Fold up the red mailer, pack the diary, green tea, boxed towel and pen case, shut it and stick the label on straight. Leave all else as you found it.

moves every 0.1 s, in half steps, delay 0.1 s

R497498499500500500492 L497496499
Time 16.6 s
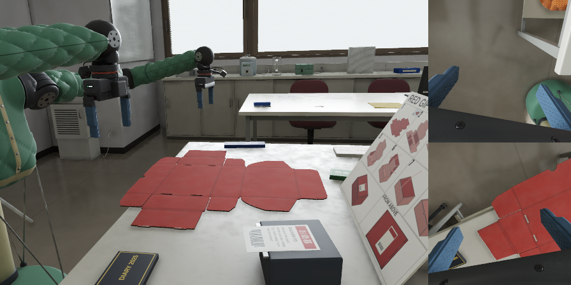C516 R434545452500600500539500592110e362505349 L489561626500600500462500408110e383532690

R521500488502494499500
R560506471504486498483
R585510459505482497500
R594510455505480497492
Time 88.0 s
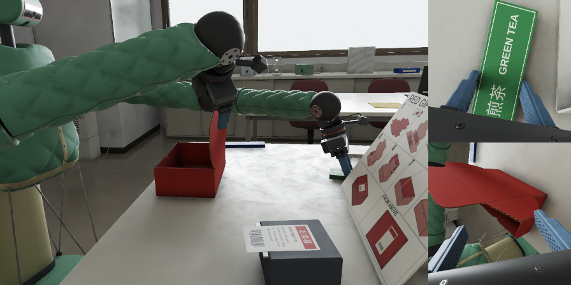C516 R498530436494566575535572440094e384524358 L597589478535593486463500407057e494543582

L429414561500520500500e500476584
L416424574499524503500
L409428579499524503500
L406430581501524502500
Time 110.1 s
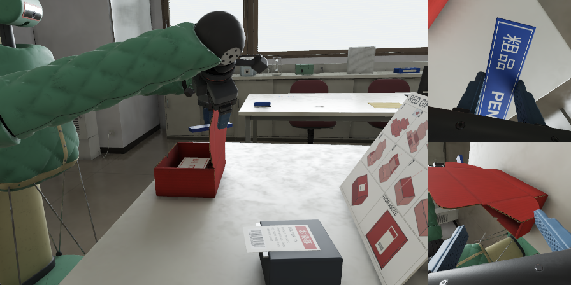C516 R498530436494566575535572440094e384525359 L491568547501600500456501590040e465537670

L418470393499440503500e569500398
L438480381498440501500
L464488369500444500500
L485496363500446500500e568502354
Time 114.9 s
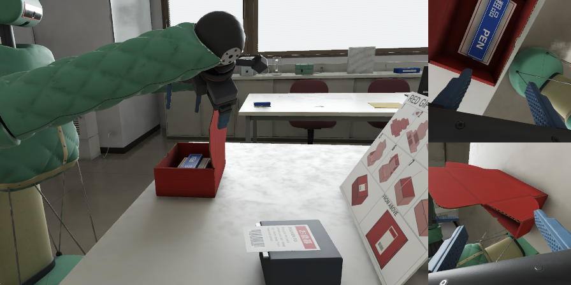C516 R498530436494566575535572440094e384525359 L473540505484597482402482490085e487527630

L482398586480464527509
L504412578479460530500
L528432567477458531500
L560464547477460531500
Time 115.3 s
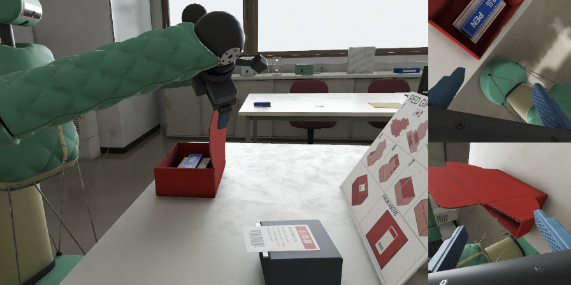C516 R498530436494566575535572440094e384525359 L472521521473589463413461469094e477525653

L587492529478462528500
Re509506505 L608522508480464527500e479532530
L619540494481468525500e489534514
L623550488482468522500
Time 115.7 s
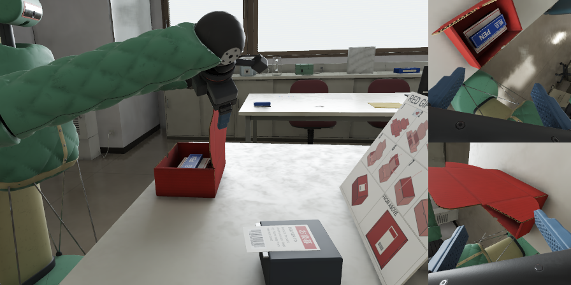C516 R498530436494566575535572440094e384525359 L491521526469575442434439456094e468530666

L615548485485470520500
L573532490491480513500
L526512494
L499498498
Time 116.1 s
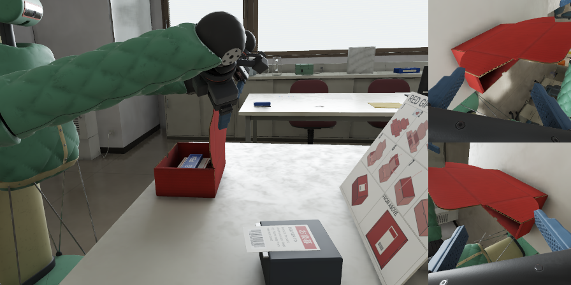C516 R498530436494566575535572440094e384524359 L511530525471566431450427452094e468536666

hold
hold
hold
L498498496
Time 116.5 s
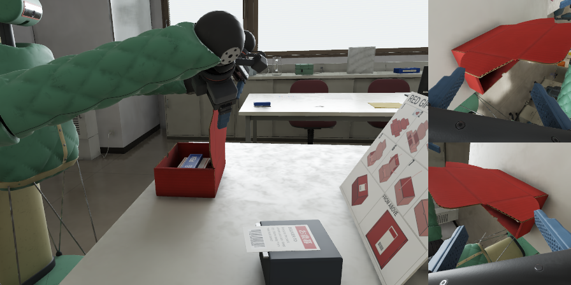C516 R498530436494566575535572440094e384524358 L511530524471566430450428452094e468536666

hold
L496496495
hold
hold
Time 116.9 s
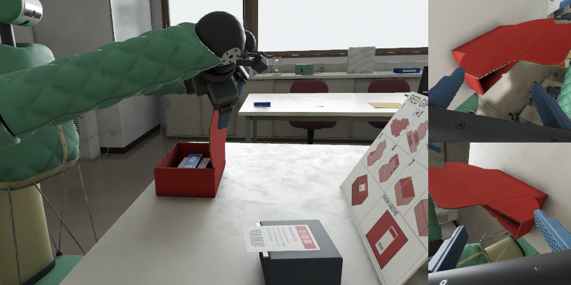C516 R498530436494566575535572440094e384524359 L511530524471566431450428452094e468536666

hold
R496522524499498498500 L488520475499500498500
R494544547499498498504 L480542450500498500504
R496542553494510510500 L481542442509488509500e524510466
R497522539489526523500 L485524454518474518500
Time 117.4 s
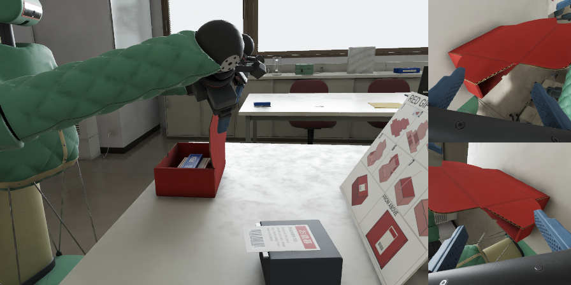C516 R498535441493566575536571440094e385527359 L509534519472566430450428452094e469538663

R488506526490536536500 L482506476519464531500
R478498510497542544495 L478498495515460541495
R474496506504542545500 L474496501508460545500
R475496508511542541491 L471496496501460544496
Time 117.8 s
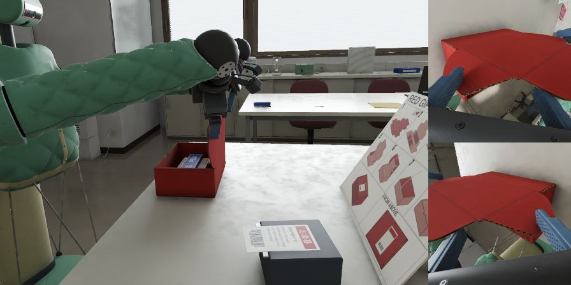C516 R497538447494569572509572431098e384523359 L506538513473569432473427437098e471536661

R476498514520540537500 L472496491490460540500
R477496518529542533495 L473496486482458535495
R481496520538544524500 L476496483471458532500e465518543
R484496523544546517496e441554470 L478496477463456529496
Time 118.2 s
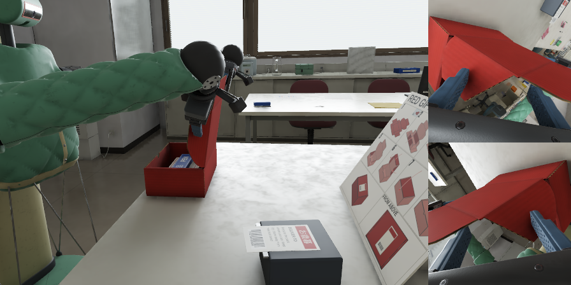C516 R492538450500558581464576445084e377525355 L500538512476557421519423439084e466538668

R491498527550548507500e441568475 L484496472456454523500
R497498530554546501500e444584480 L491498471450454515500
R502498528555542489500e456600492 L496496473447458505500
R506500522549532483494e470606501 L499500476451468499494
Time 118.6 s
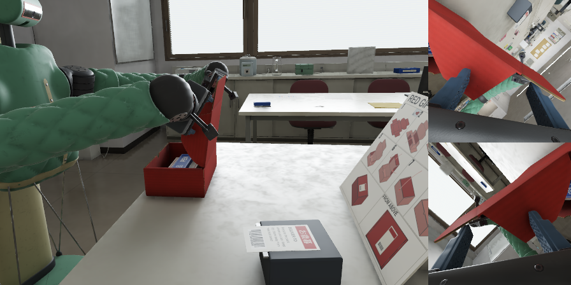C516 R490537455522534592447583482080e364537349 L497537507493532406545417468080e458541677

R504496505528512489500e492564506 L503496492471488499500
R499492489508492498500 L502492508491508500500
R495488480496482502500 L500490518504518500500
R494488478494478501500 L499488521508522498500
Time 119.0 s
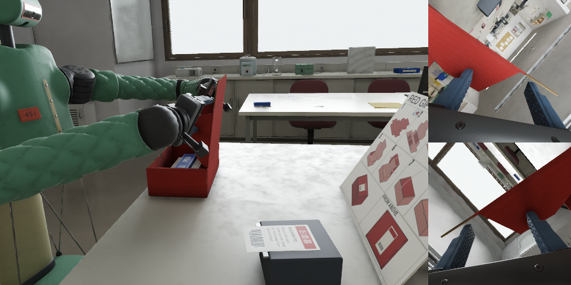C516 R491537457536507593452587512074e359549348 L498537505507507400549413498074e455549679

R492488479492478502500 L499486521508522498500
R494488478494478505496 L499488521508522503496
R499484479498486523500 L504484518509514523500
R507478481501496544492 L511478513512504543492
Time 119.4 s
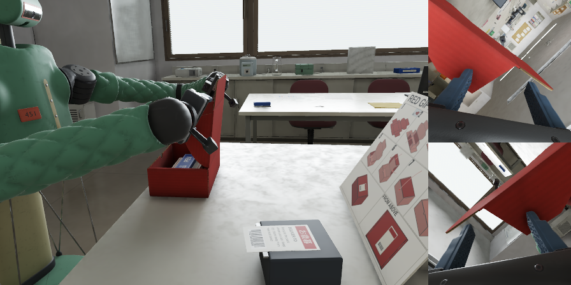C516 R490535452522513597449586500074e363546349 L498535510492512401549414485074e454553678

R511474486504506558500 L514472506512496557500
R514474491506512564496 L516472501512490563496
R516474492507514570500 L518472500515486568500
R517474494509514569490 L517474498515486568491
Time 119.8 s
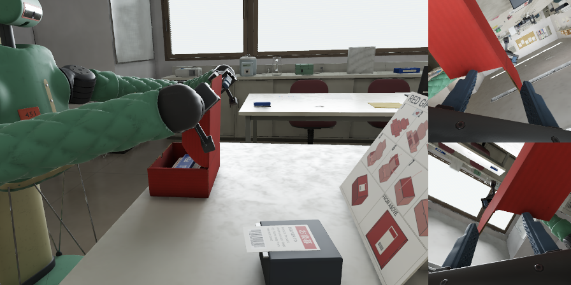C516 R492532450517517597424566502062e366537349 L501532512487516402573434480062e456548678

R517474498508512567500e525442510 L518476496514488566500e521466483
R518476505508510567490 L516476488512490567489
R517480530505506553500 L507478463509494551500
R517486554505504538460 L498486441507496537460
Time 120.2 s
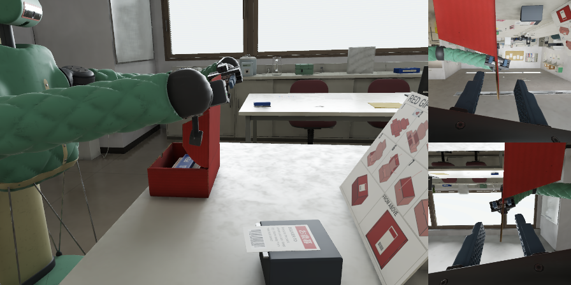C516 R497526449517520597402515514042e369524351 L506526511487520403597484484042e459541676

R511492546502500519460 L494490450504498518460
R502496519501500506479 L496494478501500506479
L496496497500500500500
R495498503
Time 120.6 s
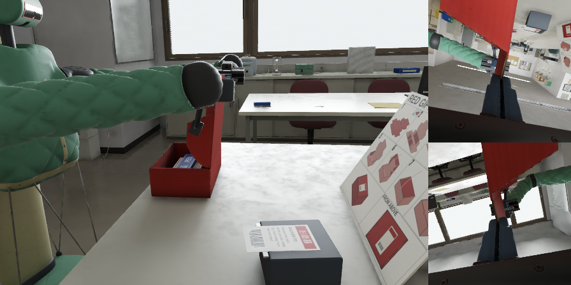C516 R500525457514521597401497515002e375520354 L506525503485521403599503485002e465539669

L495496498
L496496497
hold
hold
R479498501496500478500 L479496497496502478500
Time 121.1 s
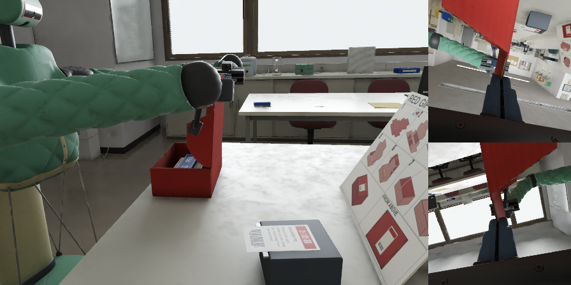C516 R499525457514521597401497515002e375520354 L506525503485521403599503485002e465539669

R461500501492500455500 L459498498494502454500
R448502503490500438500 L446500499490500438500
R447506505489500430500 L445504502489500430500
R451510508490500429500 L448508503488502428500e481514520
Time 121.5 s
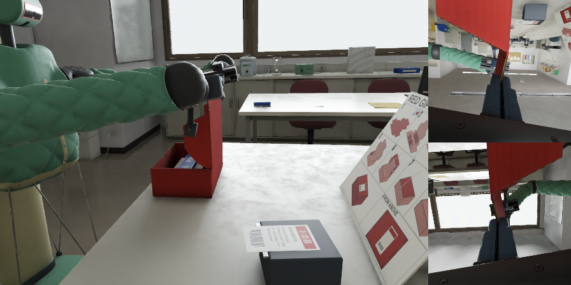C516 R493525457519521596404524514002e368524350 L500525503490520403596476486002e462540673

R453514509490500429500 L451512504488502428500
R452516510489500426500 L449514505489502426500
R455518508490500427500 L453516503488502428500
R468518507490500427500 L465518501487502426500
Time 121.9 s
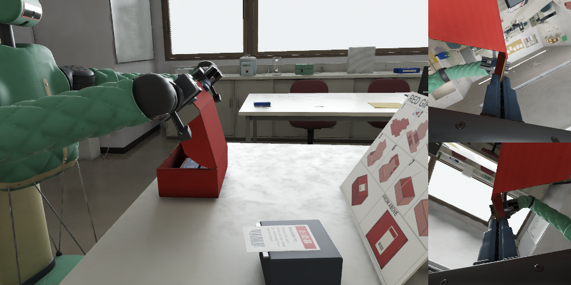C516 R483528459529516594427568511002e358536346 L490528504499515401572432489002e457541678

R480520505490498427500 L478520500488502428500
R490522503490498427500 L486520498490502427500
R492520502490498429500 L492520497490500429500
R495520503490498429500 L494520496489500430500e495568489
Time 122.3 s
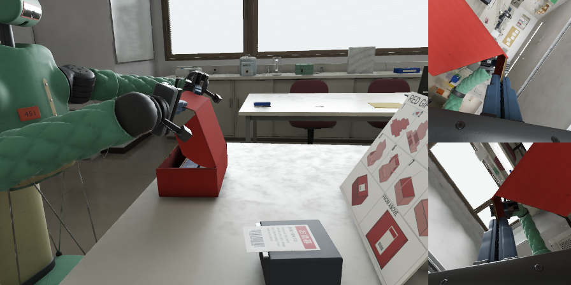C516 R479532459535507593470595504002e352551346 L485532505505506400529405496002e453547681

R496518502491500435510 L496518497489502436510e496568487
R506504499498500477509 L505504496497502475509e506538484
R517484498504498527520 L514484493503500525520e517504481
R523468498507498556500 L522468494508500558500e524476482
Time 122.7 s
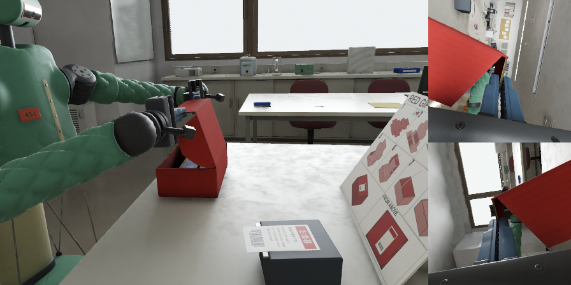C516 R479536459536499593507600499008e351566349 L486536505505498400492400501011e452557680

R524468495508500563518 L524468495511500565515e527466483
R517478494487490546500 L520478499528510540500e533468475
R506490490461476525507e555394504 L511490504545524511507
R504496489446468513500e567392514 L506498508556534496500
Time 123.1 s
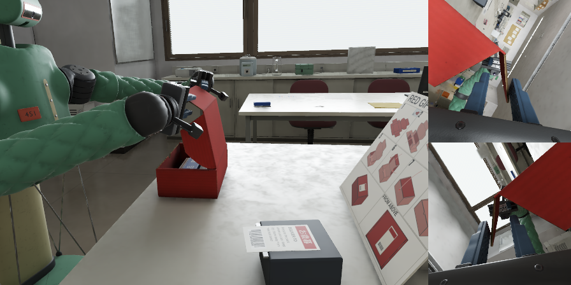C516 R484531459531511594469595499029e358549348 L491530504502511401529405490029e456550678

R502500486440466509508 L503500512558536492507
R501500484440464509500 L503500512557536490500
R500498482442464508540 L504498513557536490540
R502504477446468499500 L509504518552530484500
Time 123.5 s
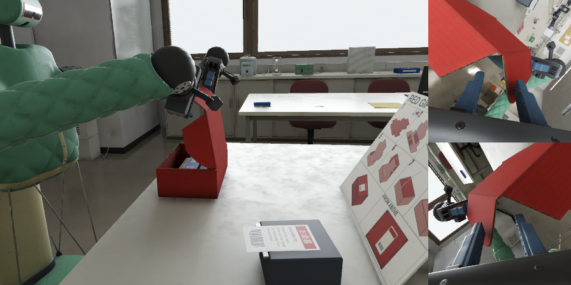C516 R485531456507549587467583455044e371527351 L492531506480548415518416448044e466543667

R505510473453474489539 L513510523543526475539
R503518483489480486500 L509518514506520480500
R501524502533484486489 L500524496465516497489
R489530519560496496500 L483528484443504514500e463580538
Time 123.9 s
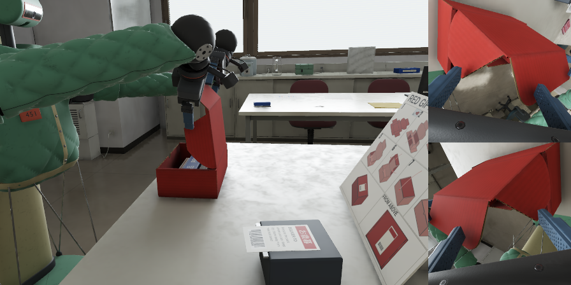C516 R486533452495571570482568429104e379517356 L495533510474570434496431428104e473538658

R474520530568506507484 L466522476440494527485e455572546
R461514530555506504500 L454516482450492520500e457558540
R458518523538502491500 L453518489461498503500e468546526
R451524517520496477500 L447524496473506484500
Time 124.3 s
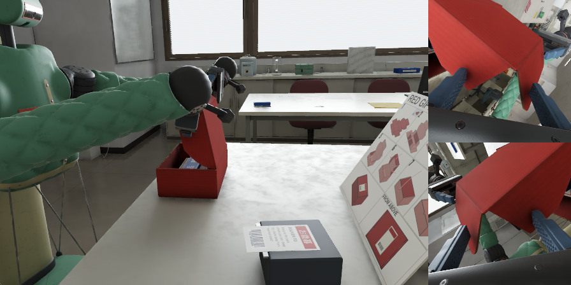C516 R483538457494538592482591462088e372539353 L490538506467537413506409459089e464551668

R443534512508490470500 L444534503485510474500
R444540509498486463500 L444540504492512464500
R446548508494484459500 L445548506495514458500
R452550505489484454500e472524493 L452550505498514454500
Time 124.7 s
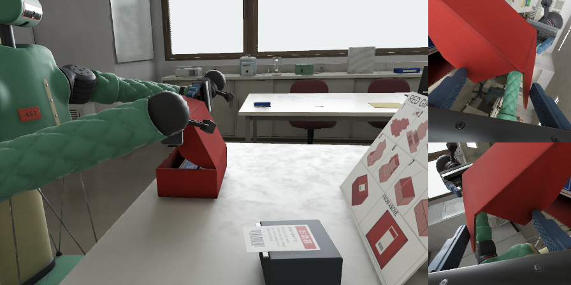C516 R472545460496531595503595469088e364549350 L479545507467530411488405472089e459556673

R457552503485486454500e472514491 L459552506502514453500
R467544500482492462500 L468544507506510457500
R475536499482496471500 L477536507509504467500
R484518499488498484500 L487518504507500481500
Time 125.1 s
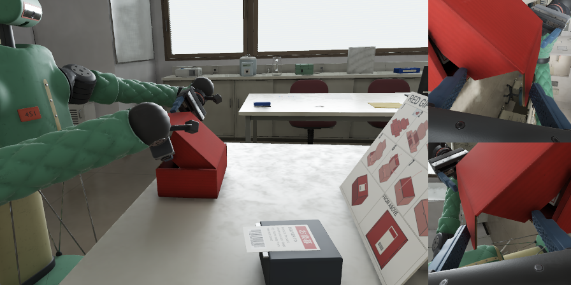C516 R464556461499542591534586461088e357552348 L471556508471541414456414474089e456556676

L492506502
hold
L499498498
hold
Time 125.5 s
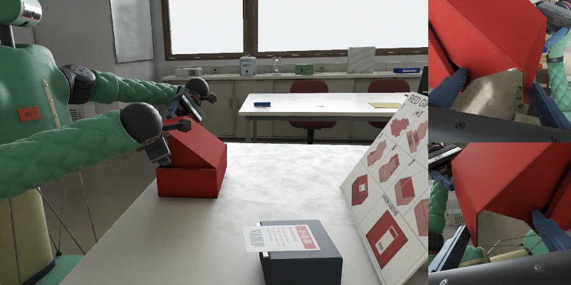C516 R462558460501547588540581457088e355551347 L469558509474546415449419472089e455555677

R497498499
hold
R495498498
hold
R496498497
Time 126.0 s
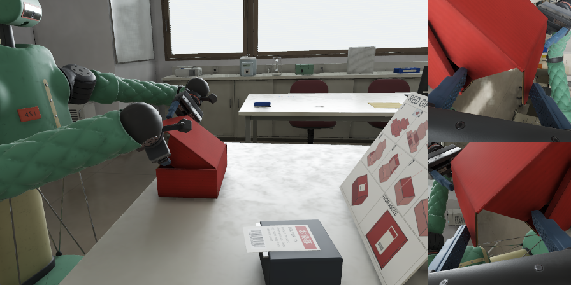C516 R462558460501547588540581457088e354551347 L469558509474546415449419472089e456555676

hold
hold
hold
R497488495
R500480491500500500503
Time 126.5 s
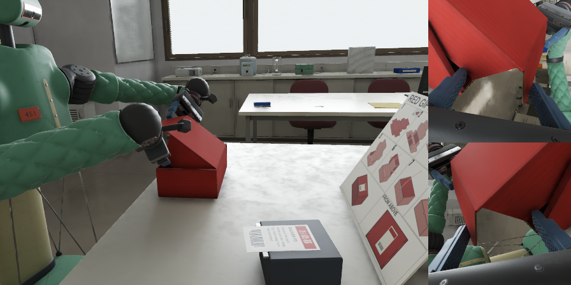C516 R462558460501547588540581457088e354551347 L469558509474546415449419472089e456555676

R514482489502500499500
R531492490503498501500
R526504499
R512512507 L500498500500500500513
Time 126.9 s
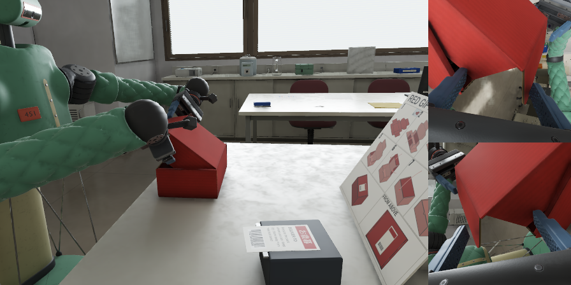C516 R466556458500546589540582458091e356551348 L469558509474546415449419472089e456555676

R499510507 L513490498498500505500
L532482498498498510500
L567472501511492508500
L598464502526486503500e545474456
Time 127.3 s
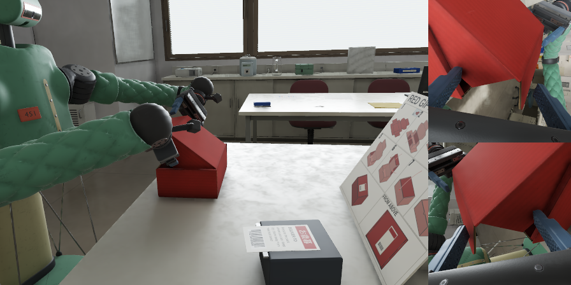C516 R467558459500546589540582458092e358552348 L473557509473544414452417472102e456556676

L618460492538482502500e565460433
L614468479545480501500e577458414
L596484460547478500497e581460397
L576500441547476500500
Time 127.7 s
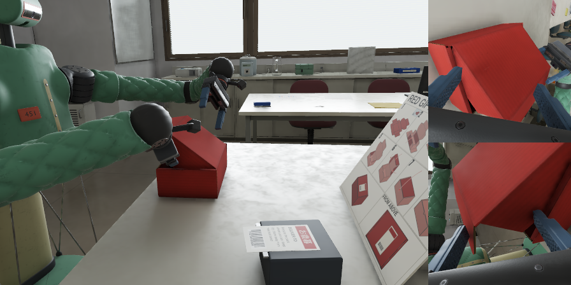C516 R467558459500546589540582458092e358552348 L495550507481563425459425448102e467548664

L550520419548476499500
L528534402550476498500
L510546391547478500500
L497550393542480500500e555476343
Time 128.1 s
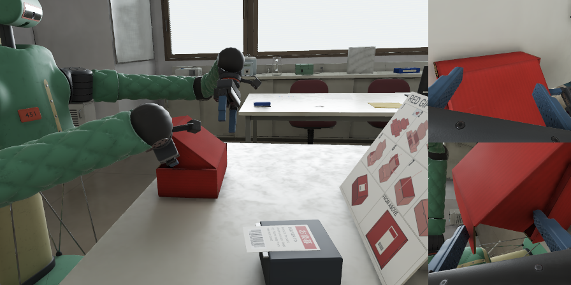C516 R467558459500546589540582458092e358552348 L508554492491585448470448420099e483541638

L490552396541480498500e546474341
L489552403539480499500e535478346
L487560426528486498500e521500381
L486562458513494498500e507522437
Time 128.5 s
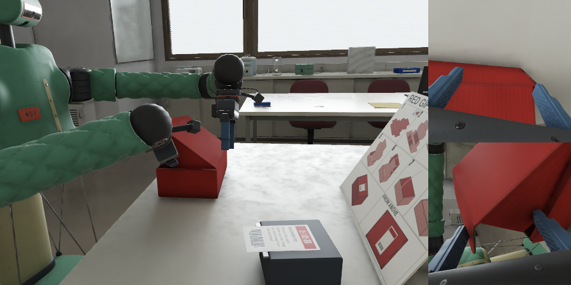C516 R467558459500546589540582458092e358552348 L507565470496596474483474405099e493535608

L482558486e500534478
R499498503498500496503 L479550501e498530496
R502500499494500483500 L485528505e498524496
R506500495488500470504 Le499514494
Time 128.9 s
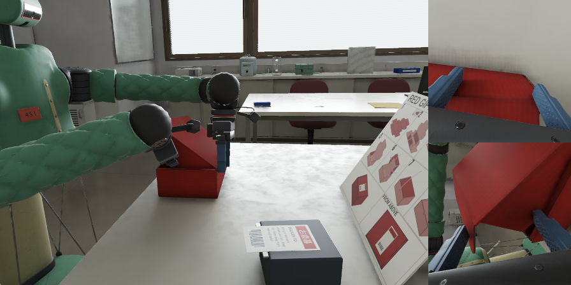C516 R467558459501546589541581458092e358552348 L504578465497598479486479403099e494539601

R510502493485500460500
R514504491485500459500
R517508494481496460500
R520512495477490462505
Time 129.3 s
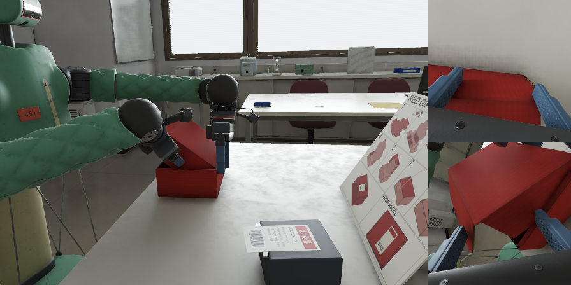C516 R469559457514553584561562451096e355551347 L503579465498598479486479403099e493539601

R525512497476486458500
R530508497476484454500e519502507
R532500498474484446500e516500506
R529492500474486441491e505502502 L496498502
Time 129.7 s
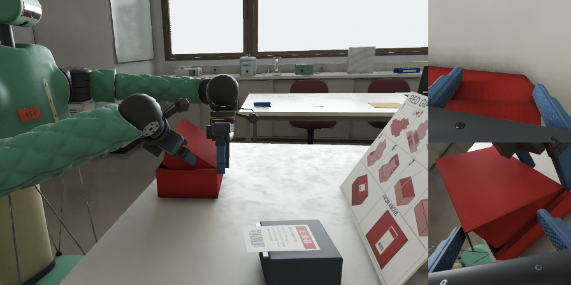C516 R474561456523560577581532451103e356551348 L504579465498598479486479403099e493540601

R523494507478480444500
R516500515483470451479
R501510521486464456500
R487516524489466463497
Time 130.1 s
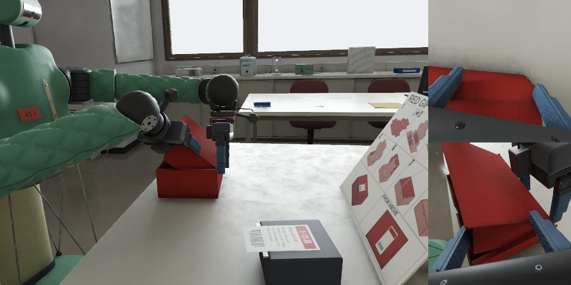C516 R477560457532560574593496463082e357553348 L504579465498598479486479403099e493540601

R479522521492472475500
R476526518493478490518
R472522516491484518500
R470512512490488540513
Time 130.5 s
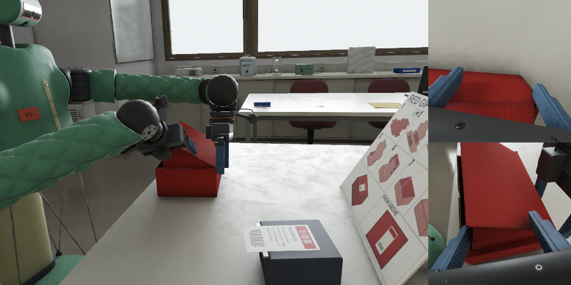C516 R474565461527559576596477484086e357558349 L503579465497598479485479403099e493540601

R479510508494494543500
R487516506500498538492
R491522504505500533500e526506512
R493520503508500530500
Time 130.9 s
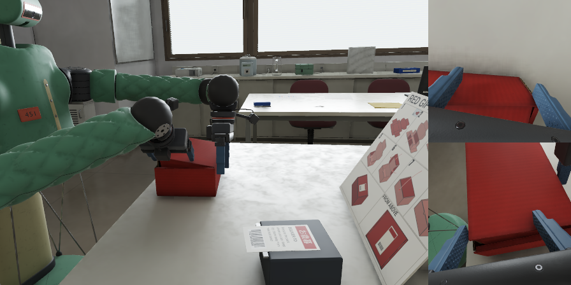C516 R470568461507565575599503488090e363555351 L503579465497598479485479403099e493540601

R493512503505498520500
hold
hold
hold
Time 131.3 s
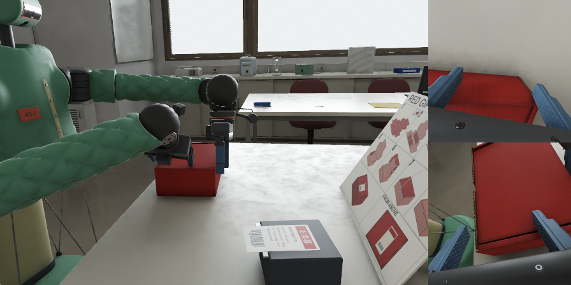C516 R470569461500563578599513489090e365556352 L503579465497598479485479403099e493540601

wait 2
L500498504
hold
L500496504
L499496503
